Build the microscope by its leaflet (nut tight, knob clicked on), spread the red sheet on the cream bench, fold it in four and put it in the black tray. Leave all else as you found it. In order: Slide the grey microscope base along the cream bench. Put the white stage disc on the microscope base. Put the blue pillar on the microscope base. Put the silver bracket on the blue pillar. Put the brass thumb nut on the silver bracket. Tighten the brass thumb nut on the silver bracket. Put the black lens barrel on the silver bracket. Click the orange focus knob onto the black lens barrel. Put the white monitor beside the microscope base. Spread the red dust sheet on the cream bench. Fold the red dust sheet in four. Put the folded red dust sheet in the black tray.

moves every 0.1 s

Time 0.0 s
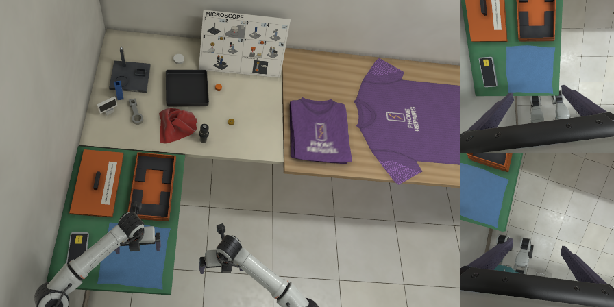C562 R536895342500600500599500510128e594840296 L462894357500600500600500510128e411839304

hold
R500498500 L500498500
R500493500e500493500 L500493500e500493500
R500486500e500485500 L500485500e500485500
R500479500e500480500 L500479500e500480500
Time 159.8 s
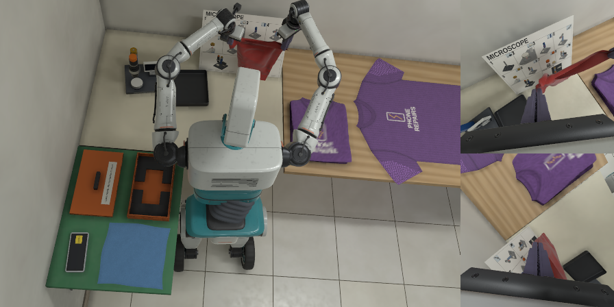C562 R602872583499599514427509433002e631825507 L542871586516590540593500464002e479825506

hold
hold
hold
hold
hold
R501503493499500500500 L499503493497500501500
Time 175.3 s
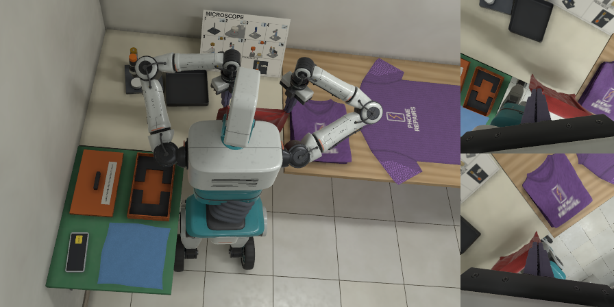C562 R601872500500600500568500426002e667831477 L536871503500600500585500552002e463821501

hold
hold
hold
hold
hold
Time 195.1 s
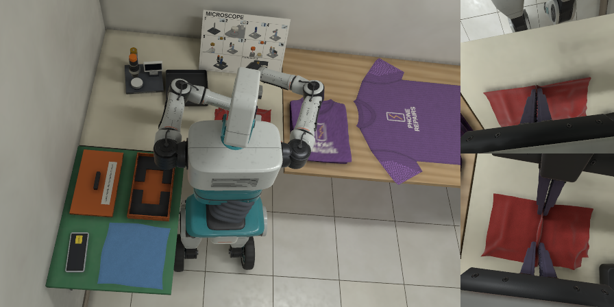C562 R566948543498598479400499506009e627862517 L564949519502598522400500506004e490869513

R501504499499500499495
R501504499499500499495
hold
R501503499 L500501500
R501495499500501500500 L500494500
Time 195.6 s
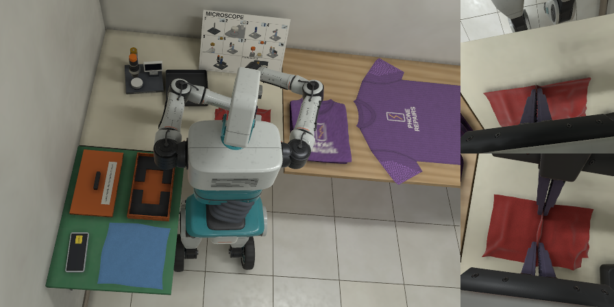C562 R566948543499598478400500506007e626862517 L564948519502598522400500506003e490869513

R500488500 L500487500
R500489500 L500488500500501500500
hold
hold
hold
R500500500
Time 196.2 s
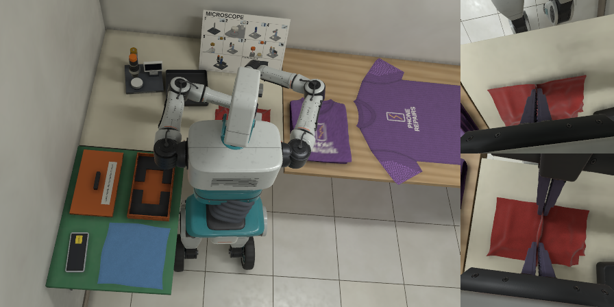C562 R566945542499598479400500507006e627860516 L564945519502598522400500507003e489867513

R500497500 L500497500
R500492500 L500492500e499492501
R501482500e503487498 L501482500
R503472500 L503472500
R507463500 L507464500
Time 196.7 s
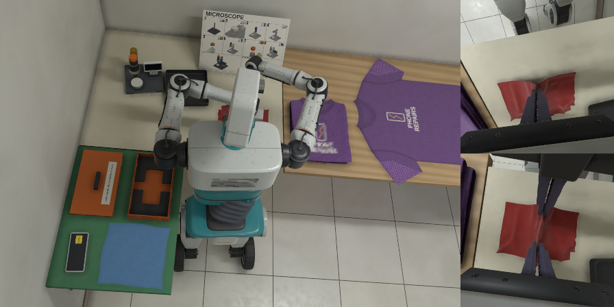C562 R567935542499598479400500507006e628855516 L565935519502598522400500507003e489862513

R513458499 L513458499
R518455499 L518455498
R522454498 L522454498
R523457498 L524458498501500498500
R523464498 L524464499505500494500
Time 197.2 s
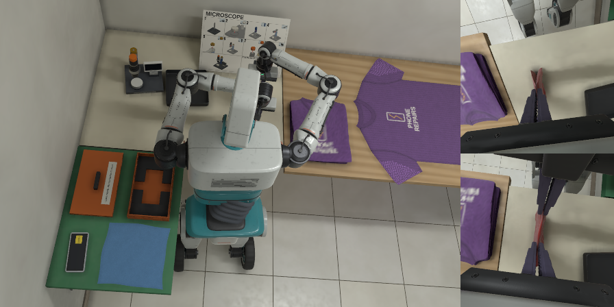C562 R578911542498598479400500507006e637844511 L576911518504597523400502507003e498850512

R515477499499500500500 L515477500507500492500
R502494500 L503494500505500494500
R489510501 L489510502
R478523502 L477523502499500500500
R471530502 L470529502498500502500
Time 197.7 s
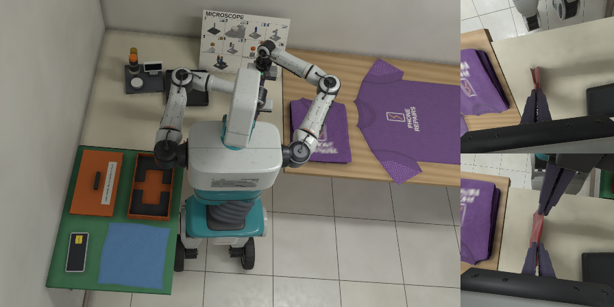C562 R574914542498598478400500507006e636844511 L572914518510596528401508508003e493850512

R468532502 L469531502498500503500
R469531503 L470531502497500503500
R470531502 L470531502497500503500
R470530502 L469531502498500503500
R469530502 L469530502498500503500
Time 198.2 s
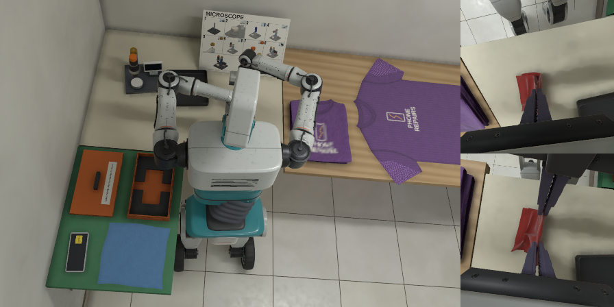C562 R557931543499597478400500507006e622853518 L555931520505597524400503507003e479858514

R470529503e471513507 L470529502498500503500
R472528503 L471528502498500503500
R474524502 L474524502498500502500
R477520501 L477520501
R480515502 L480515501
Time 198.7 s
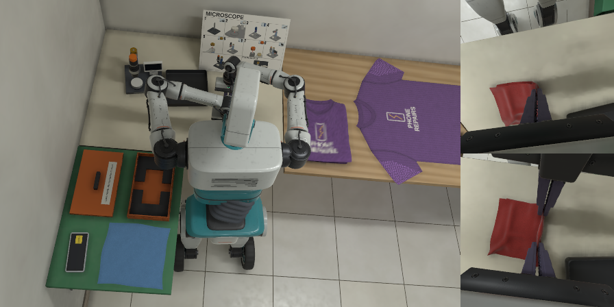C562 R543944544499597478400500507006e607860520 L541944520502598521400500507003e467865512

R483513502 L483512501
R487510501 L486509502
R491506501 L491506501
R495503501 L495504500
R498502500
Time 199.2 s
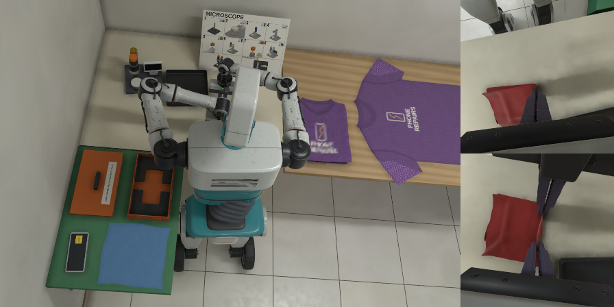C562 R537948545499598478400500507007e600863520 L535948521502598521400500507004e461867510

hold
hold
R500501500500500500521 L500501500500499500524
hold
hold
R500500500 L500498500
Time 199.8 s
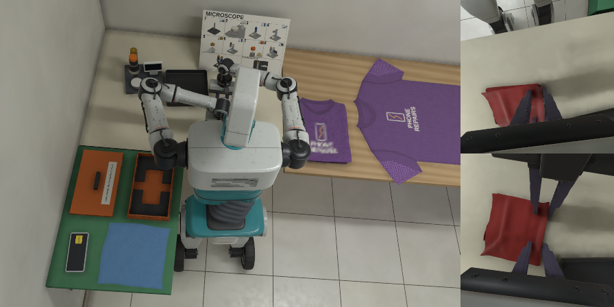C562 R537948545499598478400500507028e599864520 L535948521502598521400500506028e461867510

R500492501 L500491499
R500483503 L500484498
R500480503 L500480498
R501482502 L499481498
R500488501 L500489499e501489501
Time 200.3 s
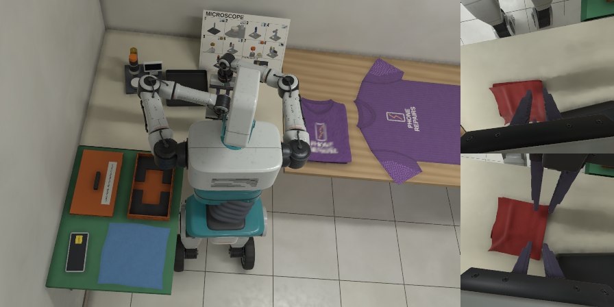C562 R537940546499598478400500507028e600860520 L535939520502598521400500506028e460863510

Re500497501 Le502494501
R500500500500500500500
L500500500500501500500
hold
hold
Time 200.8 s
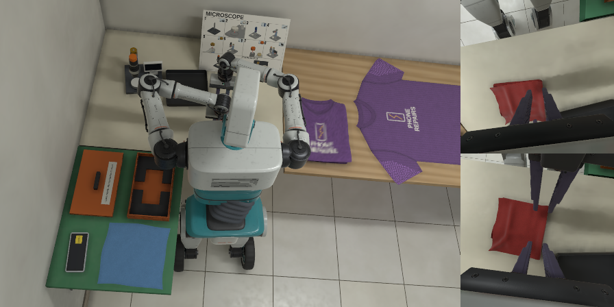C562 R537939546499598478400500507028e600859520 L535939520502598521400500507028e460861510

R500503499 L500503501
R501507499 L501507501
R501513498 L501512502
R501516498 L501515502
R501516498 L501516502
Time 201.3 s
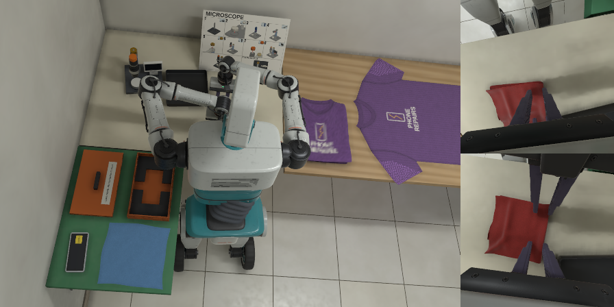C562 R537945545499598478400500507028e600861520 L536945521502598521400500507028e461864510

R501513499 L501514501
R500509499 L500510500
R500506499 L500505500
L500502501
hold
hold
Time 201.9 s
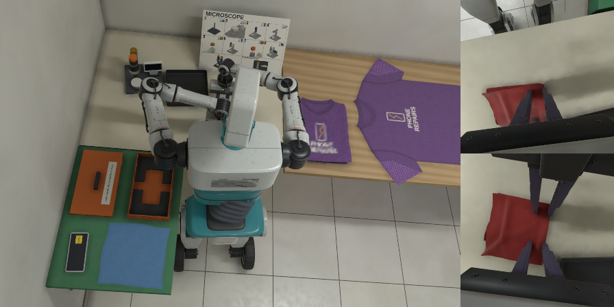C562 R538948545499598479400500507028e600863520 L536948521502598521400500507028e461867510

hold
R500502500500500500490 L500501500500499500490
R500502500500499500490 L500501500500498500490
R500502500500498500490 L500501500500499500490
L500501500500499500490
L500502500500500500491
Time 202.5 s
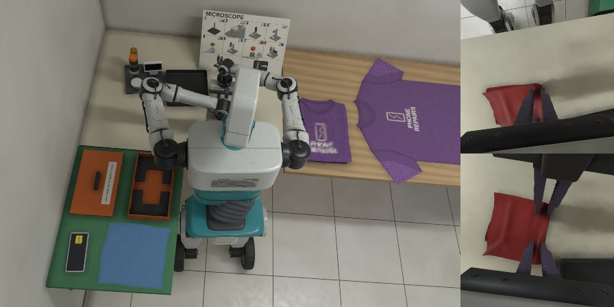C562 R538948545499598479400500505018e600863520 L536948521501598521400500505018e462867510

R500502500500501501491 L500502500500501500491
R500502500499502500491 L500501500500501500491
R500502500499501500491 L500502500500501500493
L500502500
R500502500500500500492
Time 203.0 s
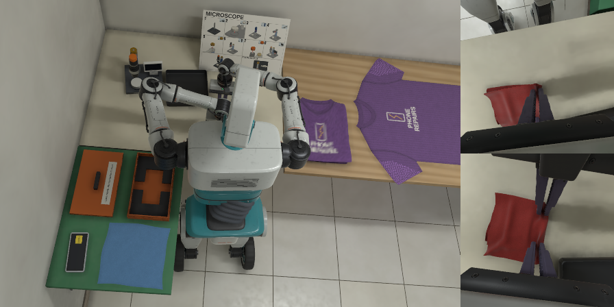C562 R537948545499598478400500507010e600864520 L536948521501598522400500507009e462867510

R500502500500501500495
R500502500500501500495
R501502500500500500495
hold
R501502500
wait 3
R501493500 L500493499
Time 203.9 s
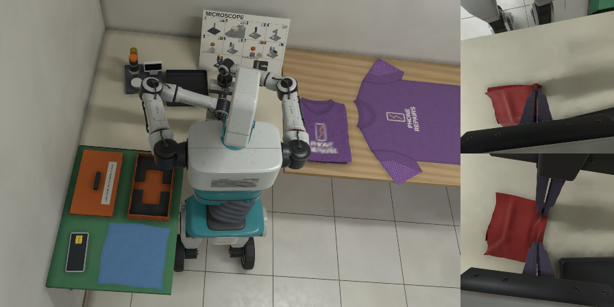C562 R537948545499598479400500507004e600864520 L536948521501598522400500507005e462867510

R501486500 L500486499
R500488500 L500488500
hold
hold
hold
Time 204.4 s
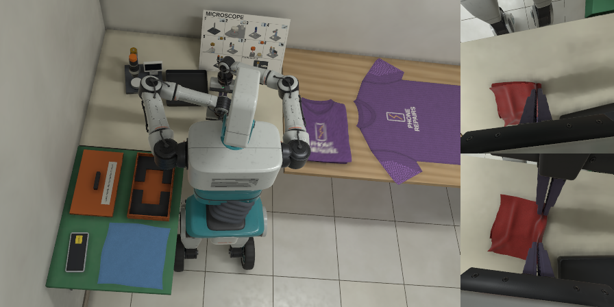C562 R537944545499598479400500507004e601861520 L536944521501598522400500507005e461864510

R502495500 L502496500
R504489500 L504490500
R508480500 L508480500
R513472498 L513471499
R517463499 L517463499
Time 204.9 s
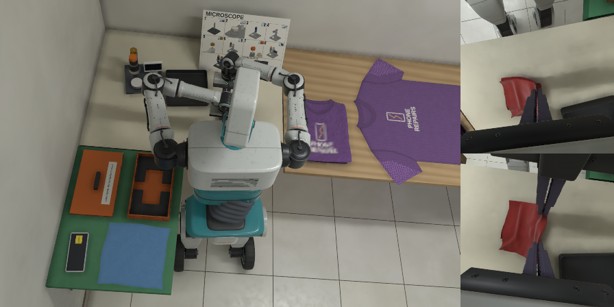C562 R542934544499598479400500507004e605856520 L540934521501598522400500507005e464860511

R520458498 L521458499e519474503
R522455498e523475495 L522455499e521472502
R523454498 L523454498
R522454499 L521454498
R519458499499501500500 L517458499499501500500
